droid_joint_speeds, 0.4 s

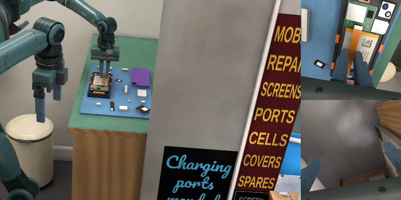R joints 110 55 -90 121 -71 98 -113, 362 -206 262, 0 0 -100, 0 100 0, 110. L joints 88 85 -104 112 -97 75 -53, 361 423 63, 0 1 -100, -98 -17 0, 11. Torso joints 430. Base. Camera 729 -1193 880, -9 87 -48, 98 16 10

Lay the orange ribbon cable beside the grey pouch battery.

[0.00, 0.00, 0.00, 0.01, 0.00, 0.00, 0.00, 0.00, -0.04, 0.04, -0.02, 0.04, -0.04, -0.06, 0.01, 0.93, 0.000, 0.000, 0.000, 0.000]
